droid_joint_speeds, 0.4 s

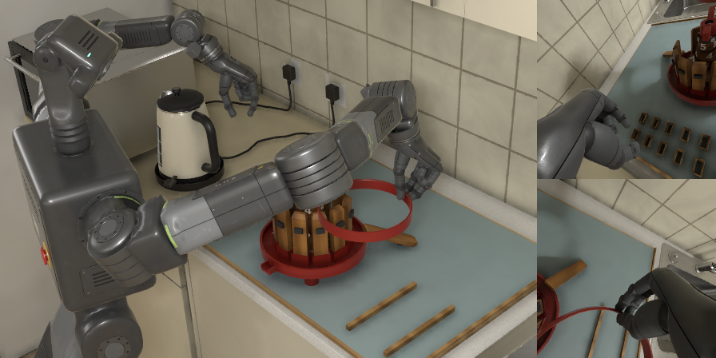R joints 116 25 -118 73 -76 69 -136, 570 -151 232, -31 0 -95, 95 -1 -31, 0, tips 15 40 124, 24 52 125, 6 53 125, -10 42 56, -22 42 50. L joints 131 79 -122 112 104 -58 9, 420 316 236, -7 -16 -98, -91 41 0, 12, tips 15 -28 124, 15 -66 126, 6 -43 74, -10 -40 66, -22 -39 60. Torso joints 379. Base. Camera -188 -1380 1186, 31 79 -53, 91 -40 -7

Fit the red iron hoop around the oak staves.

[0.24, -0.38, -0.08, 0.01, 0.12, 0.22, 0.90, 1.00, 0.000, 0.000, 0.000, 0.000, 0.000, 0.000, 0.000, 0.000, 0.000, 0.000, 0.000, 0.000, 0.000, 0.000, 0.000, 0.00, 0.00, 0.00, 0.00, 0.00, 0.00, 0.00, 0.87, 0.000, 0.000, 0.000, 0.000, 0.000, 0.000, 0.000, 0.000, 0.000, 0.000, 0.000, 0.000, 0.000, 0.000, 0.000, -0.001, 0.000, 0.000, 0.000]
